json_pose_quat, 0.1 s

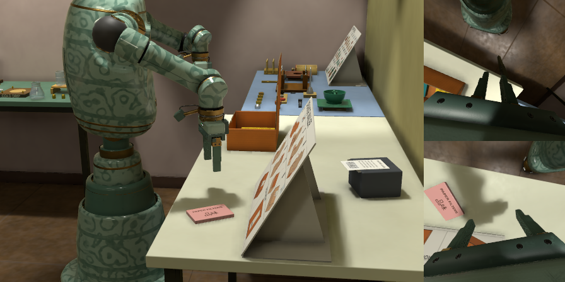R 296 -577 95, 0 1 -100, -14 99 1, 90. L 330 135 138, -1 0 -100, -1 100 0, 26. Base. Camera 143 -2059 610, 10 95 -29, 99 -11 -2
{"right": {"position": [0.296, -0.577, 0.095], "rotation": [0.003, -0.070, 0.998, 0.004], "gripper": 0.090}, "left": {"position": [0.330, 0.135, 0.138], "rotation": [0.003, 0.003, -1.000, 0.000], "gripper": 0.026}, "base": [0.000, 0.000, 0.000]}

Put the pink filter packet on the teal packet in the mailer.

{"right": {"position": [0.279, -0.627, 0.090], "rotation": [0.002, -0.092, 0.996, 0.004]}}
